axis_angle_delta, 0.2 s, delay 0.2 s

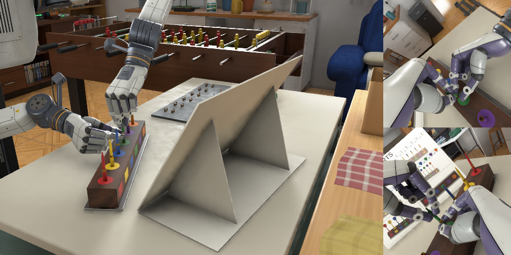R 439 127 73, 62 73 -28, 76 -65 0, 0, tips 15 37 124, 16 55 126, 6 45 65, -10 42 57, -22 41 52. L 446 135 108, 2 1 -100, -22 98 1, 0, tips 15 -40 125, 17 -55 125, 7 -45 63, -10 -42 56, -22 -42 51. Base. Camera 1098 -397 448, -58 71 -40, 78 63 0

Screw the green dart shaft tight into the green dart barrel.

right position: 0.0 0.1 0.0; gripper: 0.0; thumb: 0.1 0.7 -0.2; index: 0.1 -0.6 -0.2; middle: 0.0 -0.1 0.0; ring: 0.0 -0.1 0.0; little: 0.1 -0.1 0.1
left position: -0.1 -0.2 0.0; rotation: 0.02 0.02 -1.00 35.2; thumb: 0.1 -1.0 -0.3; index: 0.1 0.9 -0.3; middle: 0.0 0.0 0.0; ring: 0.0 0.1 0.1; little: 0.0 0.0 0.0
base: 0.0 0.0 0.0
